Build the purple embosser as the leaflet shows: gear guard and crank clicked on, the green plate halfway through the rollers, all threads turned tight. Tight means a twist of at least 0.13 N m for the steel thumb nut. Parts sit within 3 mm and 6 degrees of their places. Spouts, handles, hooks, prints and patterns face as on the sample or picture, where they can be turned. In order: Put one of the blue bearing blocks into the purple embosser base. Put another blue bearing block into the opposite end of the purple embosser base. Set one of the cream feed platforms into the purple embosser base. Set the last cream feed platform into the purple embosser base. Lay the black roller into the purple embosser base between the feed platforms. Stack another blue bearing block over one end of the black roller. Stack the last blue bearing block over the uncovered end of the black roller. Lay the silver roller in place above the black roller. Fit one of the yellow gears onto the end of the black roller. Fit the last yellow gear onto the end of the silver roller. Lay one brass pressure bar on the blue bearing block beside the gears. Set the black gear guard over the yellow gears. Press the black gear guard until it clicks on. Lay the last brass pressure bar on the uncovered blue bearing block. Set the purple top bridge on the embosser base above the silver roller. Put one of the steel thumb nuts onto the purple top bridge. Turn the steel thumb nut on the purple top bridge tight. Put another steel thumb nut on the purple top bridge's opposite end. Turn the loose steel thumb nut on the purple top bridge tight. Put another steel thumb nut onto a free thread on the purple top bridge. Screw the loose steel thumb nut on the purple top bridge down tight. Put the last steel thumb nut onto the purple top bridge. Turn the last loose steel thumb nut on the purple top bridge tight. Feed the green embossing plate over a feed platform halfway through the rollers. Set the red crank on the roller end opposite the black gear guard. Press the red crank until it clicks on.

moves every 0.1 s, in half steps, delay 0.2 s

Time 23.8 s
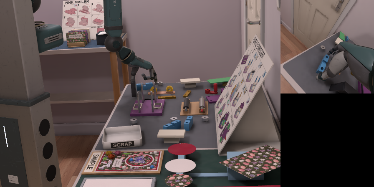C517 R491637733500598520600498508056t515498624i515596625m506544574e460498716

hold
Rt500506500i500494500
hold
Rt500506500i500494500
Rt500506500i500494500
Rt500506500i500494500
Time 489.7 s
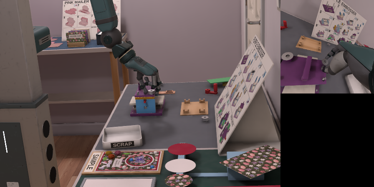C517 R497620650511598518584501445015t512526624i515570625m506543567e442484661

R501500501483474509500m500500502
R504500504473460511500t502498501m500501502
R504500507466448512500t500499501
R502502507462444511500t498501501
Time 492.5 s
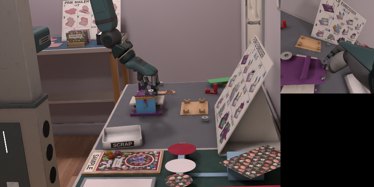C517 R496620649510598518584501445004t509534623i515561625m507544564e442484661

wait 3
Rt510518494i503482493
Rt503505499i501495499
Rt500499500i500501500
Rt500497500i500503500
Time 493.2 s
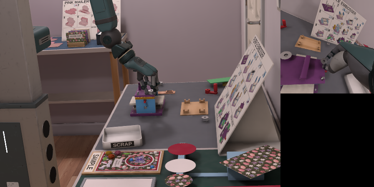C517 R496620649510598518584501445004t511533623i515561625m507545562e442484660

Rt501494500i500504500m500500501
Rt505489501i500509500m500500502
R500500500t507489501m500499507
Rt507490501i500504500
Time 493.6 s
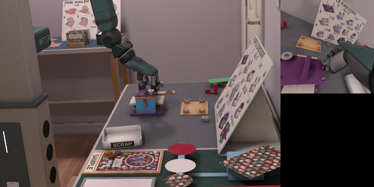C517 R497620650510598518584501445011t509529623i515566625m507545563e442484661

Rt505494501m499500506
Rt501499500m499500505
Rt499503500m500500502
Rt498504500m500500502
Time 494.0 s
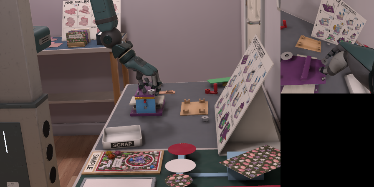C517 R497620650510598518584501445024t517519624i515572626m507544569e442484661

Rm500500502
Rt499502500
Rt499502500
R501498501
R501486501
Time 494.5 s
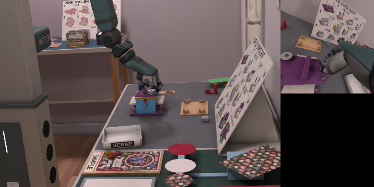C517 R497620650510598518584501445021t515522625i515572626m506544573e442484661

R500470503
R500452503t500499500
R503444500t500498500i500501500
R511456494
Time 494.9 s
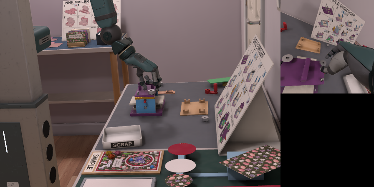C517 R497616650510598518584501445019t515523625i515572626m506544574e440482661

R522476488497498500500
R546490478493494502500m500499501
R567498467490490502500
R580500460489488503500
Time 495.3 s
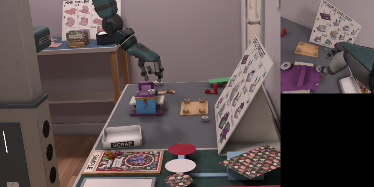C517 R502607647510598516585500447022t515521625i515573626m506544574e436476662

R588500454489488503500
R589498452487488502500
R589498452487488502500
R588498454487488502500
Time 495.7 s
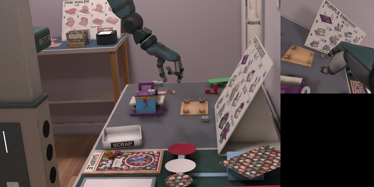C517 R518608639506599509589499454021t515521625i515573626m506543575e440482660

R582502457489488500500
R566512466489490500500
R547526473492492500500
R528548482
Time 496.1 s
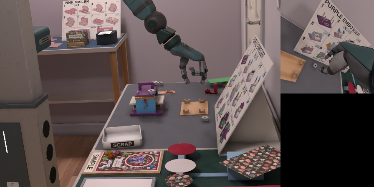C517 R538609628504600501593497464021t515521625i515573626m506543575e448495656

R513568493499498499500
R504582498
R500580500
R500562500
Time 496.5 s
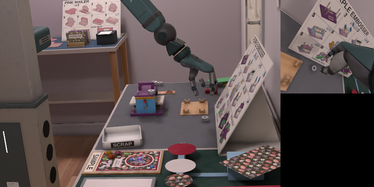C517 R542620626503600499594496466021t515521625i515573626m506543575e452505654

R500538500
R497516500
R497504500
hold
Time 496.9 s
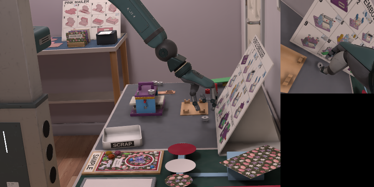C517 R542631626504600499594496466021t515521625i515573626m506543575e455516653

R500500500
R500500500500500500500
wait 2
R500508500
R501518499
R501528499
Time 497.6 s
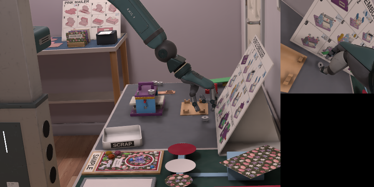C517 R542632626504600499594496466021t515521625i515573626m506543575e455516653

R501532499
R499528499
R500518500
R499510501
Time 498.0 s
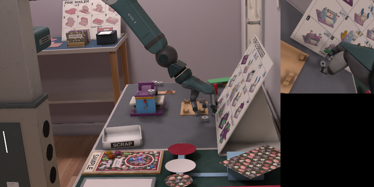C517 R542638625504600499594496466021t515521625i515573626m506543575e456522653

R500504500
hold
hold
hold
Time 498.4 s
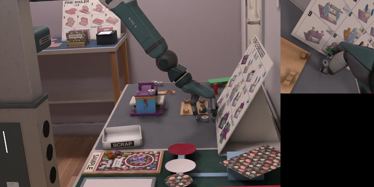C517 R542640625504600499594496466021t515521625i515573626m506543575e456523653

hold
Rt500506500i500494500
hold
Ri500494500
Rt500505500i500494500
Rt500505500i500494500
Rt500505500i500494500
